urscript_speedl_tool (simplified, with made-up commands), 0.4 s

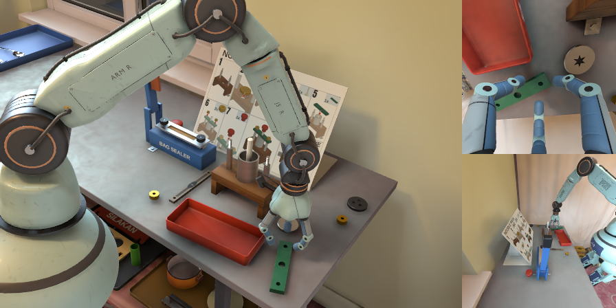R 164 803 804, -1 100 0, 96 1 28, 52, tips 0 -34 147, 29 17 146, -30 17 147. Base. Camera 1586, 3 58 82, 100 -5 0

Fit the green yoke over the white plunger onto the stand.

speedl(in_tool([-0.004, 0.001, 0.009, 0.00, 0.00, 0.00]), a=5)
rq_move(161)
set_thumb([0.000, 0.000, 0.000])
set_index([0.000, 0.000, 0.000])
set_middle([0.000, 0.000, 0.000])
set_base([0.000, 0.000, 0.000])
